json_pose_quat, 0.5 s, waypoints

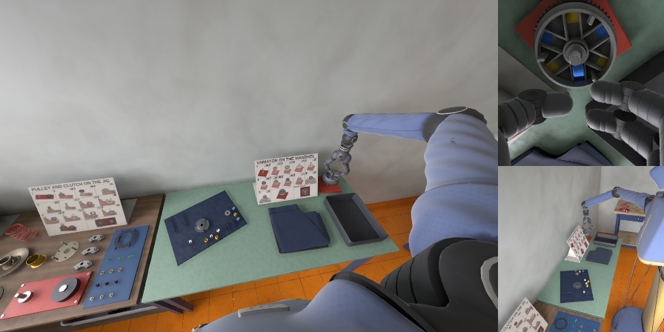R 700 -786 933, -13 11 -99, -81 -59 4, 14, tips 0 -20 159, 15 18 160, -15 16 160. Base. Camera 135 -35 1734, 69 -21 -69, -29 -96 -1
{"arm": {"position": [0.700, -0.786, 0.933], "rotation": [0.019, -0.888, 0.453, 0.080], "gripper": 0.014, "thumb": [0.000, -0.020, 0.159], "index": [0.015, 0.018, 0.160], "middle": [-0.015, 0.016, 0.160]}, "base": [0.000, 0.000, 0.000]}

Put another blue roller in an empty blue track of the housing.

{"arm": {"position": [0.694, -0.781, 0.939], "rotation": [0.021, -0.889, 0.450, 0.083], "gripper": 0.025, "thumb": [0.000, -0.025, 0.158], "index": [0.015, 0.024, 0.160], "middle": [-0.015, 0.024, 0.160]}}
